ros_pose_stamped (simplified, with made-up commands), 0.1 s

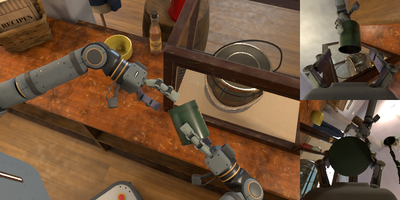R 471 51 246, -11 97 21, -48 -24 84, 82. L 451 125 287, 43 -78 -46, -23 40 -89, 106. Camera 276 -101 878, 21 40 -89, 83 -56 -5
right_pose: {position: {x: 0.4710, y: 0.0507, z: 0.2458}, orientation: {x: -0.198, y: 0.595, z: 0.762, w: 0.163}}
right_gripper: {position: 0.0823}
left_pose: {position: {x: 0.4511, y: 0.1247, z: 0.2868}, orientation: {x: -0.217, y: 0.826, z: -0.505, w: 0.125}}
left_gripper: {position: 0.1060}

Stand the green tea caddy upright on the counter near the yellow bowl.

right_pose: {position: {x: 0.4710, y: 0.0507, z: 0.2459}, orientation: {x: -0.197, y: 0.595, z: 0.762, w: 0.163}}
right_gripper: {position: 0.0728}
left_pose: {position: {x: 0.4609, y: 0.1085, z: 0.2770}, orientation: {x: -0.217, y: 0.826, z: -0.505, w: 0.125}}
